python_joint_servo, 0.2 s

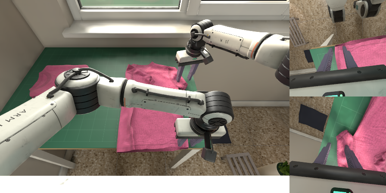R joints 81 20 -99 49 -90 73 -162, 617 -202 778, 4 0 -100, -21 98 -1, 51. L joints 69 -15 -96 84 70 -88 100, 290 -156 779, 0 0 -100, 0 100 0, 36. Torso joints 337. Base. Head 0 55. Camera 142 0 1295, 57 0 -82, 0 -100 0
right.servo_j([1.417, 0.350, -1.731, 0.862, -1.565, 1.279, -2.829])
right.gripper.move(0.051)
left.servo_j([1.210, -0.259, -1.668, 1.470, 1.223, -1.534, 1.753])
left.gripper.move(0.036)
torso.move(0.337)
base.move(0.000, 0.000, 0.000)
head.move(-0.001, 0.962)

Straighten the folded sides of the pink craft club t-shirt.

right.servo_j([1.403, 0.339, -1.731, 0.839, -1.566, 1.269, -2.840])
left.servo_j([1.199, -0.260, -1.678, 1.458, 1.214, -1.522, 1.747])
